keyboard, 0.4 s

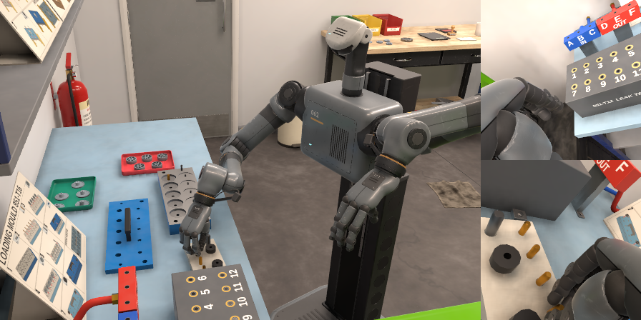R -118 883 1123, -1 100 0, -52 0 -86, 6, tips 17 33 124, 24 55 125, 6 56 125, -13 40 67. L 256 598 840, 0 100 0, 79 -1 61, 96, tips 17 13 122, 29 -106 123, 6 -107 125, -18 -107 121. Base. Camera 928, 0 46 89, 100 -1 0

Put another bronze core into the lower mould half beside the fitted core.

R> w1 x6 thumb 0 6 -1 index 0 -3 0 middle 0 -2 -1
